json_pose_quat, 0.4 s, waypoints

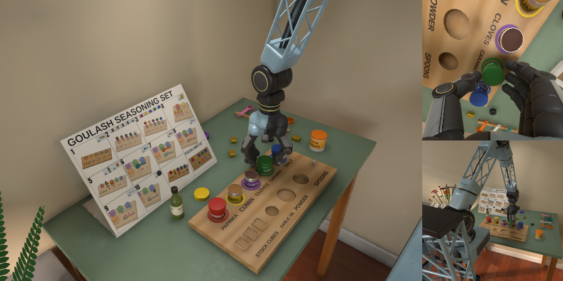R 607 -116 76, 0 0 -100, 88 47 0, 51, tips 0 -36 176, 30 34 178, 0 38 179, -30 34 178. Camera 166 518 686, 60 -55 -58, -70 -72 -5
{"arm": {"position": [0.607, -0.116, 0.076], "rotation": [0.002, 0.513, 0.859, -0.001], "gripper": 0.051, "thumb": [0.000, -0.036, 0.176], "index": [0.030, 0.034, 0.178], "middle": [0.000, 0.038, 0.179], "ring": [-0.030, 0.034, 0.178]}}

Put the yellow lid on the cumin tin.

{"arm": {"position": [0.607, -0.116, 0.081], "rotation": [0.002, 0.514, 0.858, -0.001], "gripper": 0.058, "thumb": [0.000, -0.041, 0.176], "index": [0.030, 0.039, 0.178], "middle": [0.000, 0.040, 0.179], "ring": [-0.030, 0.039, 0.178]}}
